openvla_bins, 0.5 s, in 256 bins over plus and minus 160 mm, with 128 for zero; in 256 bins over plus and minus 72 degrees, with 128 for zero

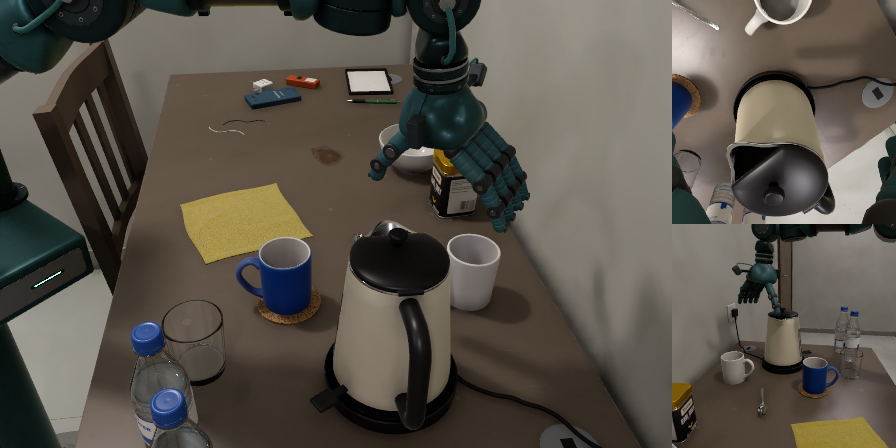R 132 -39 759, 11 80 59, 83 26 -50, 126, tips 0 -93 133, 35 89 137, 12 90 136, -12 89 136, -35 89 137. Camera 666, 0 -81 -58

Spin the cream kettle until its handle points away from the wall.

91 155 83 123 76 102 255 128 130 130 128 128 128 128 128 128 128 128 128 128 128 128
